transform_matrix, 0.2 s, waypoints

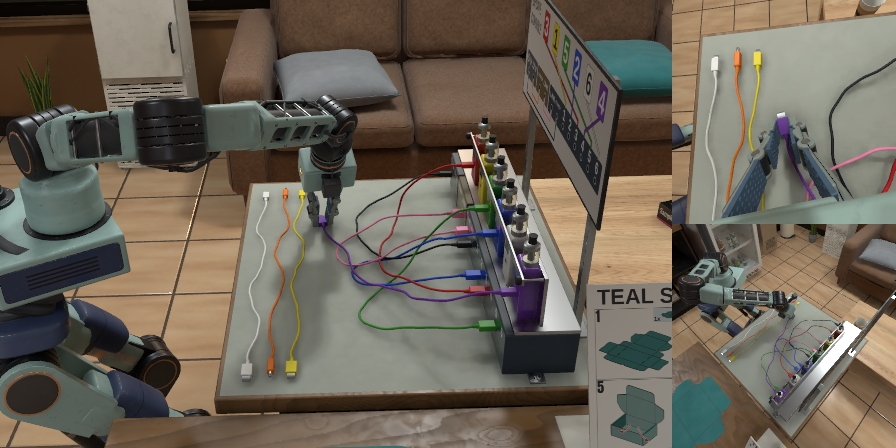R 486 -83 804, 12 41 -90, 96 -28 0, 16. Base. Camera -139 -1312 1623, 40 75 -52, 87 -49 -3
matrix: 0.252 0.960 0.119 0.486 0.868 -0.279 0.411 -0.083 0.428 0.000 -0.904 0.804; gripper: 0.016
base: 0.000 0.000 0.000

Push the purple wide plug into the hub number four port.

matrix: 0.330 0.931 0.157 0.485 0.842 -0.366 0.397 -0.112 0.427 0.001 -0.904 0.844; gripper: 0.000
